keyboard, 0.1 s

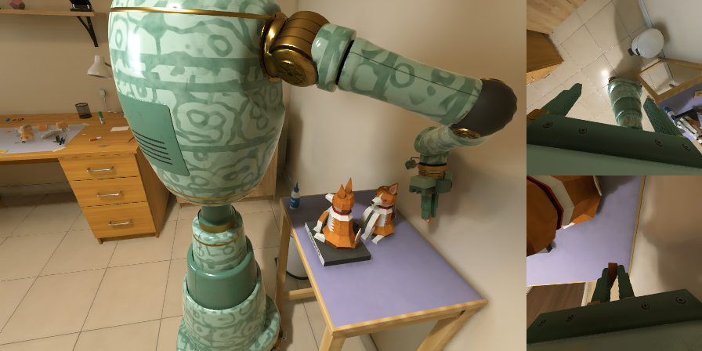R 500 468 559, 13 95 -30, 93 -1 37, 13. L -73 241 1144, 0 100 0, 81 0 -58, 110. Base. Camera 606, 1 53 85, 100 -3 0

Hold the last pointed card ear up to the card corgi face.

R> d3 f21 s7 i1 j1 x4
